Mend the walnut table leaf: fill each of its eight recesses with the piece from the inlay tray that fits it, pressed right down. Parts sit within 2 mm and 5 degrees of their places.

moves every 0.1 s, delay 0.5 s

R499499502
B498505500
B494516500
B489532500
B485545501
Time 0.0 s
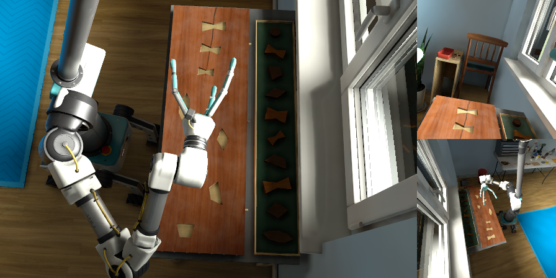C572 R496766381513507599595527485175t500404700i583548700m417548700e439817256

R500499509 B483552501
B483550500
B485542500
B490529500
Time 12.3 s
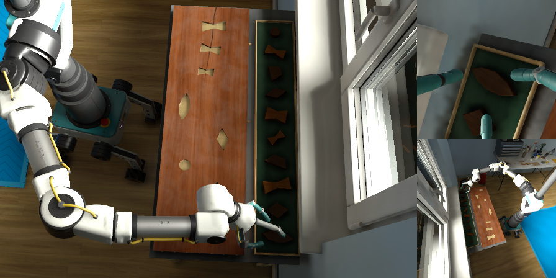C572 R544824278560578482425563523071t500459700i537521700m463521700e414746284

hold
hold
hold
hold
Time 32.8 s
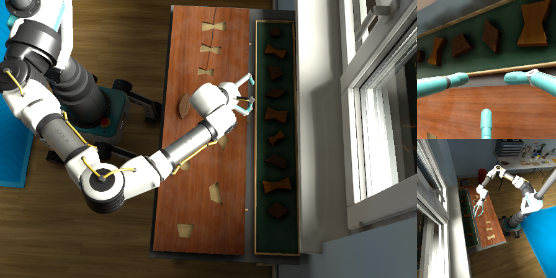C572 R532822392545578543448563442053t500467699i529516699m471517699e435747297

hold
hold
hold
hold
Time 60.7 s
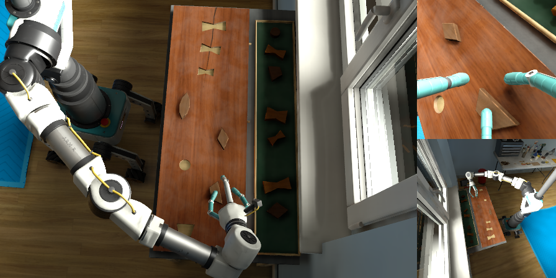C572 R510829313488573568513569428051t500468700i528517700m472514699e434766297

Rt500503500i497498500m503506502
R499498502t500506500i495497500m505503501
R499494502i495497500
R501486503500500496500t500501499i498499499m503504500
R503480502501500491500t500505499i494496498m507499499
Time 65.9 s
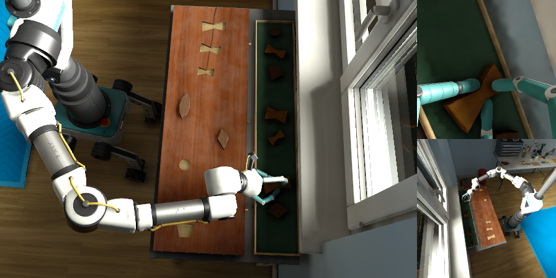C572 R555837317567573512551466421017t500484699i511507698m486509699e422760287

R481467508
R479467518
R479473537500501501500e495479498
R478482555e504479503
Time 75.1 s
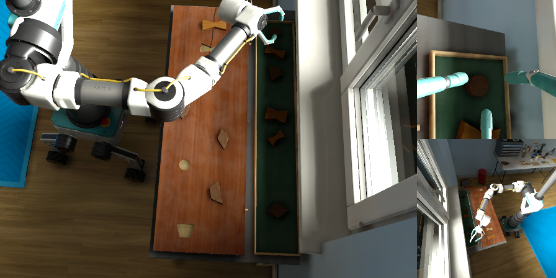C572 R555827457553578533579469447055t500466699i529517700m471517700e468759358

R502505503
R506511506
R509516508
R509518508
R508518507
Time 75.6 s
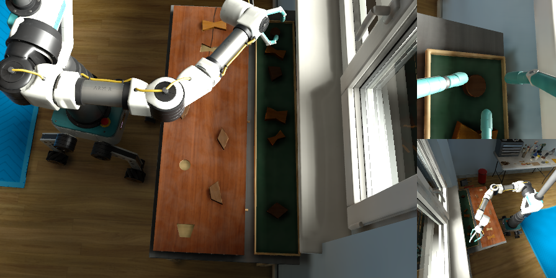C572 R557827456553578533579469447055t500466699i529517700m471517700e468760359

R505513505
R502508503
R500503502500500499500
R499501501
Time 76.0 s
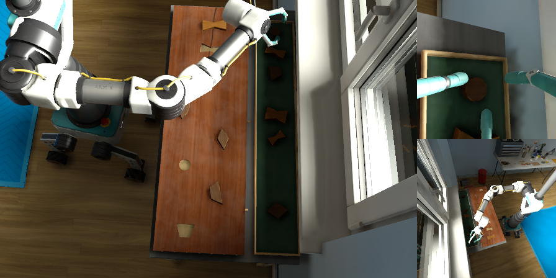C572 R558830458553578533579469447055t500466699i529517700m471517700e469762361

hold
hold
R499500501t500505500i495498500m505497500
R499501501t500510500m509495500
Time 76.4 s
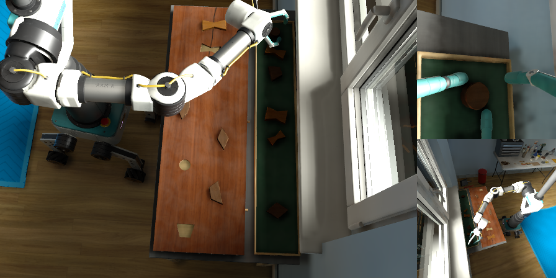C572 R561836459553578533579469447055t500466699i529517700m471517700e469765365

Rt500505500i495497500m504497500
Rt500505500i495497500m504498500
Rt500503499i497498499m504497499
Rt500504499i496498498m506496498
Rt500505499i496498499m507494498
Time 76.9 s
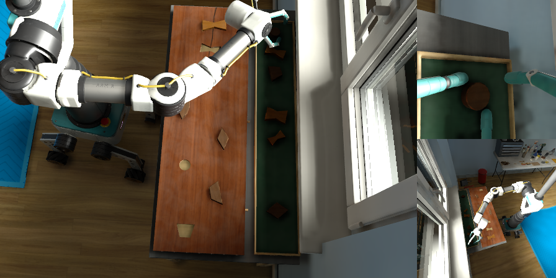C572 R561836459553578534579469447052t500467699i528516700m472516700e468765365

R499498500m506494498
R499496500m505494499
R498493499m504494499
R493484497
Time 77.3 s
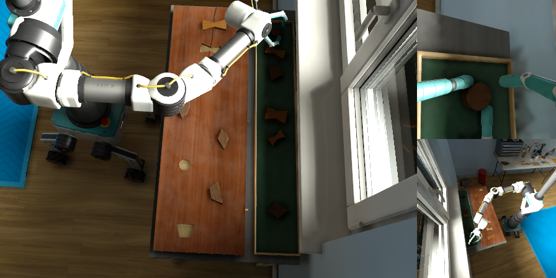C572 R561836460553578534579469447039t500474700i522513700m477514700e468766365

R488475493
R483468486
R479467478
R474474465
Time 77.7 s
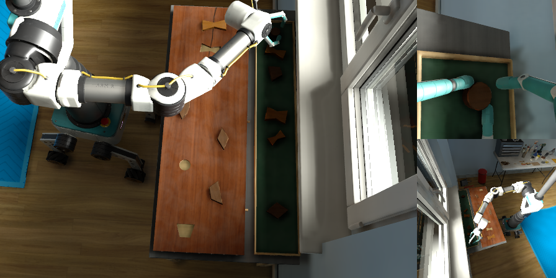C572 R561836459553578533579469447035t500475699i518511698m479514699e468766365

R469482453
R463491441
R459496434
R456499430
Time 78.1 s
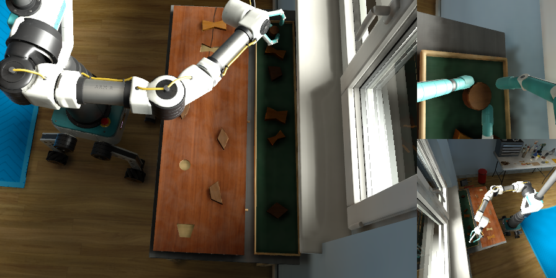C572 R558830457554578533579468447035t500475699i518510698m479514700e468761360

R456499428
R455499428
R455499429
R455500429m504493499
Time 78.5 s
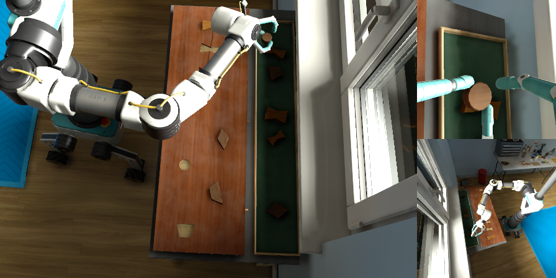C572 R550823446554577533579468447035t500475699i518510698m479514700e465756342

R456500429
R456500429e435500441
R456499429e430499446
R456499429e424500450
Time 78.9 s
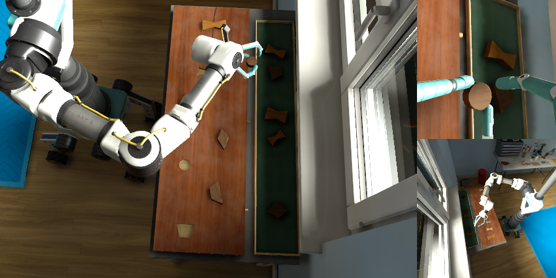C572 R534822419554577534579468447035t500475699i518511698m479514700e453754317

R456499429e420503456
R456500429e414505461
R457500430e412506468
R458502432e413506476
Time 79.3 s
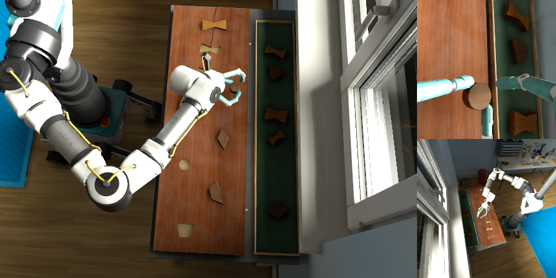C572 R522823398554577534579468447035t500475699i518511698m478514700e434755296

R460505436
R466506447
R474506459
R484504475
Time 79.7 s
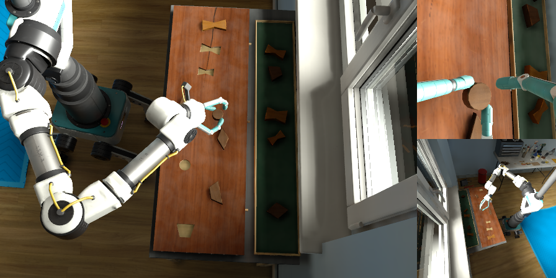C572 R507823374554577533579468447035t500475699i518511698m478513700e408755281

R492503487
hold
hold
R499499501
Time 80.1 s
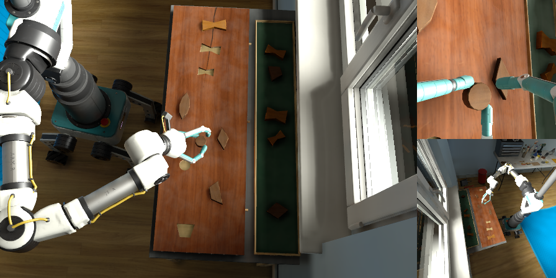C572 R492824349554577534579468447035t500475699i518511698m478513700e381757274

hold
hold
hold
hold
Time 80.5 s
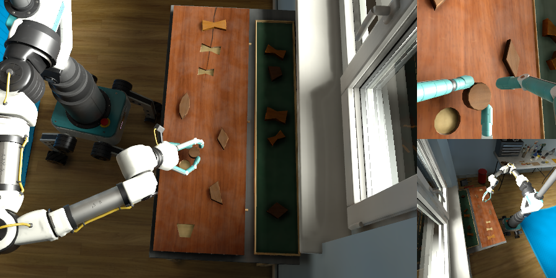C572 R488826342553578534579468447035t500475699i518511698m478513700e373757274

R500498502
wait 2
R496500498
R491501494
R484504487500501500500
R480505482
R481507483
R485508486
